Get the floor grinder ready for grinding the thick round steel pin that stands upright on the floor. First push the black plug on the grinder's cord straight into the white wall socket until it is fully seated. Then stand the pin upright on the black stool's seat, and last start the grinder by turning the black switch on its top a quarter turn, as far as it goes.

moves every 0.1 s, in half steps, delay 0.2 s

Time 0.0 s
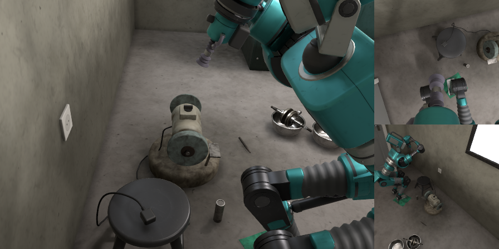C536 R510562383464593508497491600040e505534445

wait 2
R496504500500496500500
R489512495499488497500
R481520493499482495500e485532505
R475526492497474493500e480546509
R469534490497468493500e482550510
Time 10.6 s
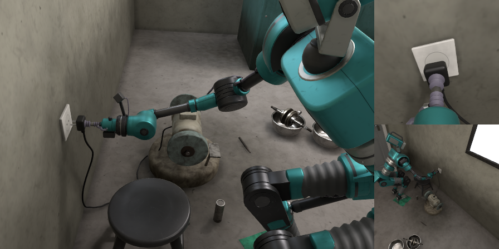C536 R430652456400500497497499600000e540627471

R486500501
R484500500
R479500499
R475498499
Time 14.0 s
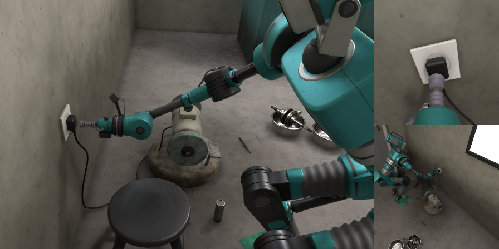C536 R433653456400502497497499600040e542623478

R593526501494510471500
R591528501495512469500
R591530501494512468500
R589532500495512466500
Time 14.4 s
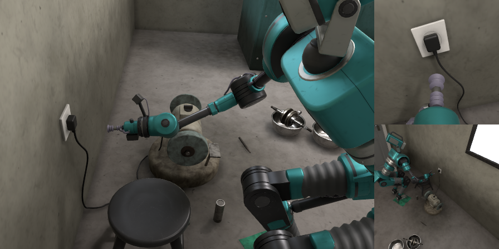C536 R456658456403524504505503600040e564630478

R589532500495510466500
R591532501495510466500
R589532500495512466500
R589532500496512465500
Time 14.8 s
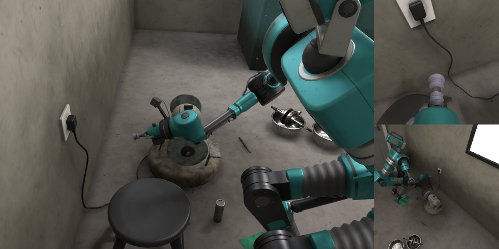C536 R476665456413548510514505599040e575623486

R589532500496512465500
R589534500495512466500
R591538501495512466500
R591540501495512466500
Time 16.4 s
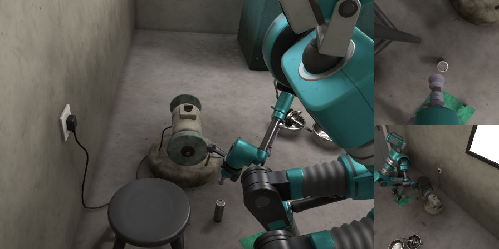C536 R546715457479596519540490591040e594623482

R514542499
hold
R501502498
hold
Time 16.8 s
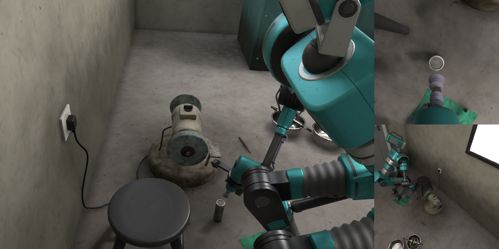C536 R550727458480596521541489591040e594628476

R500500500501500498460
R494512506492500490500
R487530513481500481500
R487540513474500477500
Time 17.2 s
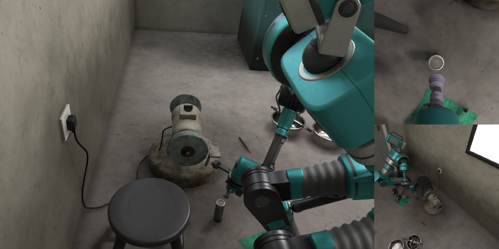C536 R550728458483597518540490591040e592628476

R489540510472500476500
R494532506481500481500
R498524503
R500518500
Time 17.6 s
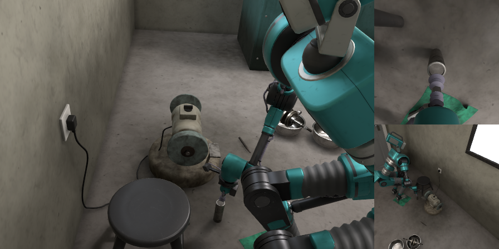C536 R547736460499600501539499592000e581629478

R501514498
R500510500
R497508501
hold
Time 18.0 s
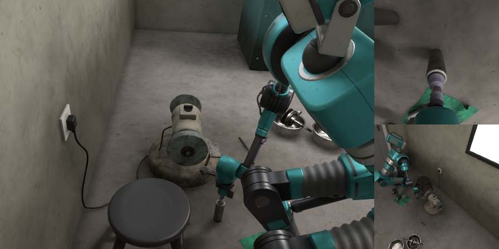C536 R548740460500600500539500592000e579631476

hold
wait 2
R499498502
R499484502
R498464499
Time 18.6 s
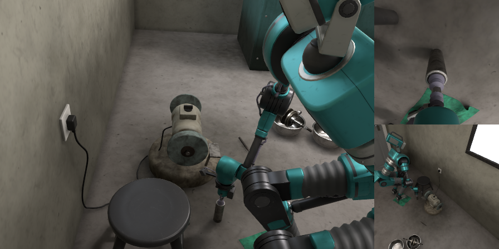C536 R548740460500600500539500592000e579631476

R498448499
R500454500
hold
hold
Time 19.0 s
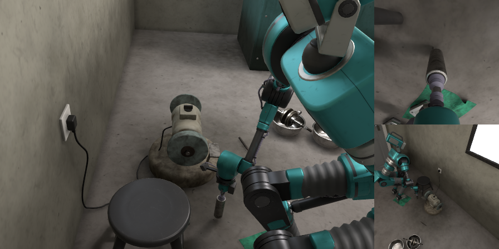C536 R547731460500600501539499592000e581626482

hold
R497474498
R495452497
R493442496
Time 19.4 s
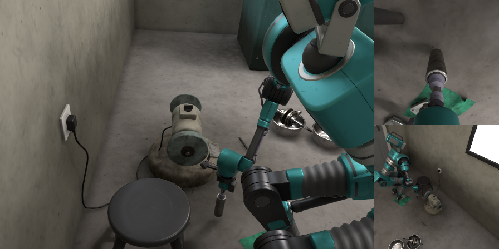C536 R547729460500600500539500592000e581625484

R493438496
R491430495
R490424494
R488420493
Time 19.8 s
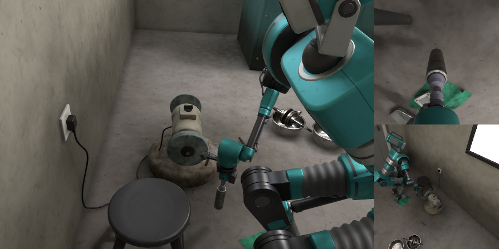C536 R545713459500600501539499592000e581617492

R485414491
R480408488
R473404483
R466404479
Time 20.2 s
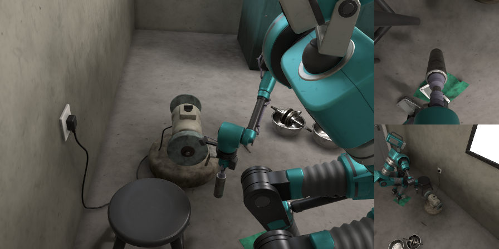C536 R542696457500600501539499592000e578606500

R458404472
R445410467
R437420461
R425436454
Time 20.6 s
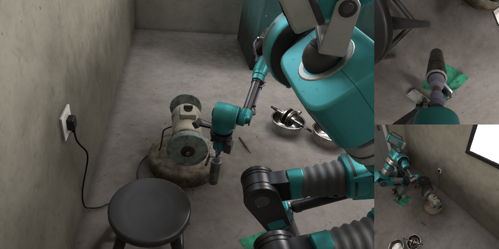C536 R531674450500600501539499592000e572599503

R417454447
R414472445
R416486446
R420496451
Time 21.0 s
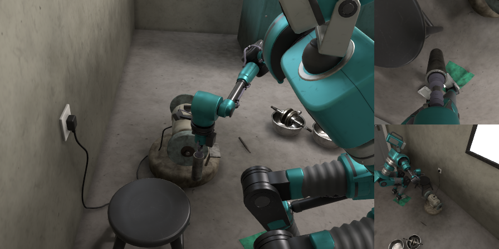C536 R513665439500600501539499592000e562613495

R423498453
R431498456
R438498460499500502500
R442502465
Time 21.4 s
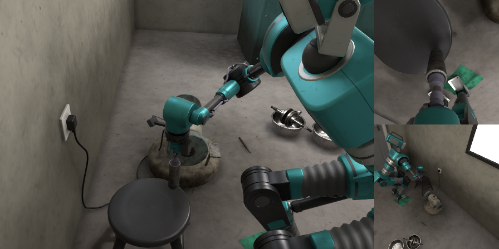C536 R498666430500600501539499592000e548623482

R447506468
R460514473
R471524482
R483530490
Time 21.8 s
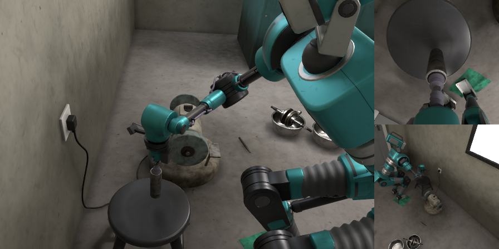C536 R487668422500600500539500592000e539626472

R491528495
R497524498
R500520500
R502512501
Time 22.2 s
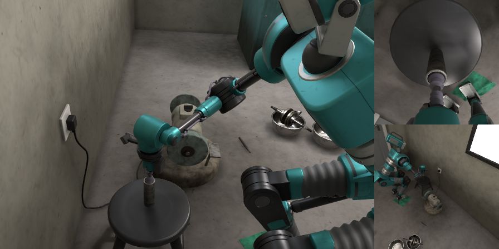C536 R484675421500600500539500592000e538627469

R500506500
R500504500
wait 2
R502508501500500500530
hold
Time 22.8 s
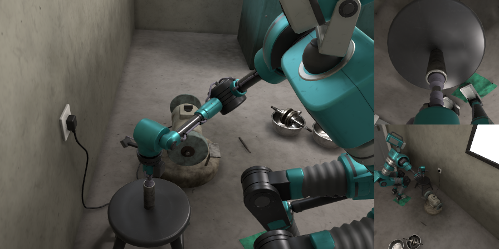C536 R484677421500600500539500592000e538628468

hold
hold
hold
hold
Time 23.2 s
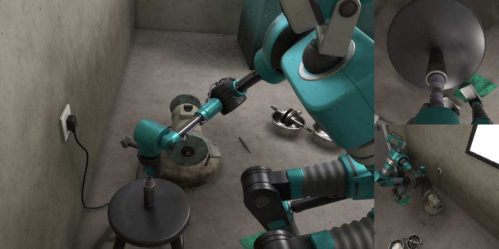C536 R484678421500600500539500592040e539628468

R500492500
R500472500
R504454509
R508442529502500504500
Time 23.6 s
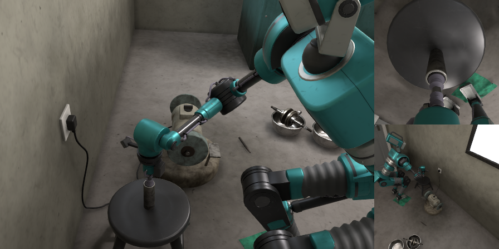C536 R484675421500600500539500592040e538627469

R513448552505500508500e526480546
R521472581507500511500
R525490597510500515500
R527494601510500515500
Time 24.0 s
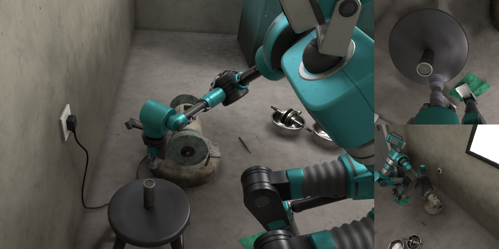C536 R487665433494600504539499592040e544622479

R527494601508500514500
R527494601508500514500
R527498601509500512500
R527500601510500511500
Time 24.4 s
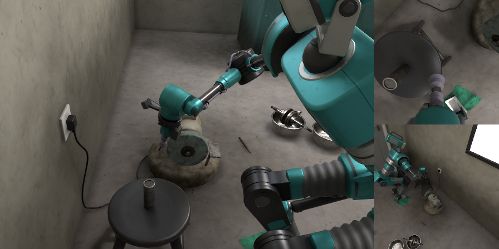C536 R494664458481598511540497592040e557609496

R527502601509500508500
R527504601510502506500
R525508602510502503500
R526510603509500501500
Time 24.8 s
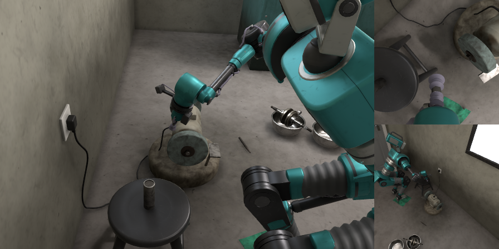C536 R500665481476595518540493591040e565590506

R527512601509500501500
R527514601510502499500
R527516601509502496500
R527516598509502496500
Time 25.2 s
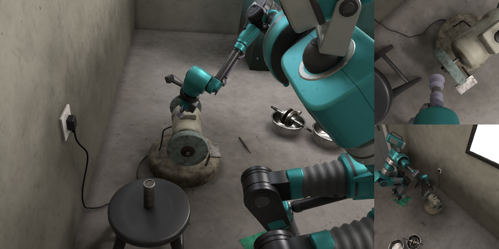C536 R505667501476594524541487590040e565574509

R527518598509502496500
R525518597509502496500
R523516585508502495500
R519512568507502497500
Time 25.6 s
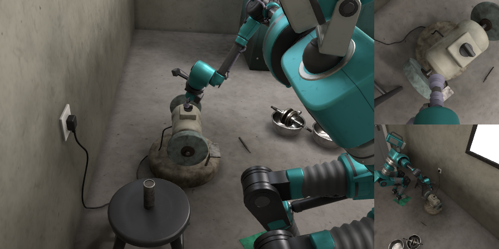C536 R511671523479593531541480589040e564571509

R512508545
R505504519501500498500
R500500504501500498500
R500500500
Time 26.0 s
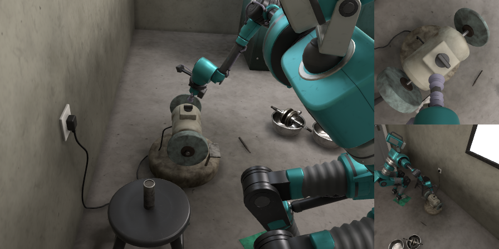C536 R514673533481592533542477588040e565573509

hold
hold
R491518504
R483534508
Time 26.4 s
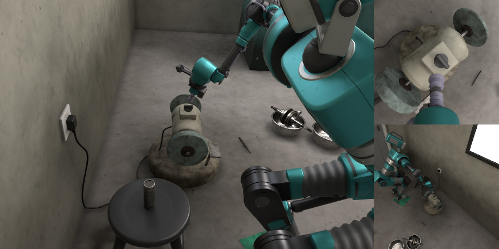C536 R514673534481592534542476588040e565573509

R483540508
R486536508
R491532504
R496528502
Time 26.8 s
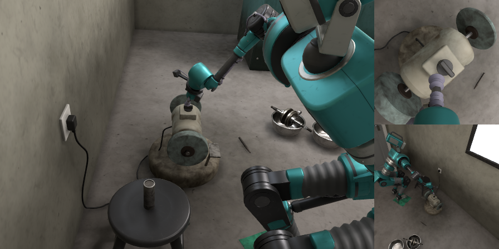C536 R510682535481592534542476588040e568586507

R499524502
R499518502
R499508506
R498502511
